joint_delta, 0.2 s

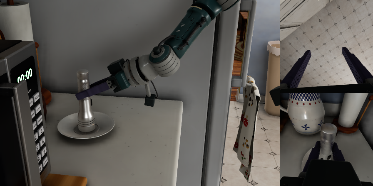R joints -9 60 -27 79 -26 -48 118, 317 -570 111, 56 -70 -45, -78 -62 0, 28. L joints 42 10 -75 101 -136 101 6, 242 -1 114, 0 0 -100, -96 -27 0, 80. Torso joints 805. Camera 664 146 452, -54 -74 -40, -81 59 0

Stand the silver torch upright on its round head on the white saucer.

R502498499496499503500516 L500500500500500501500500
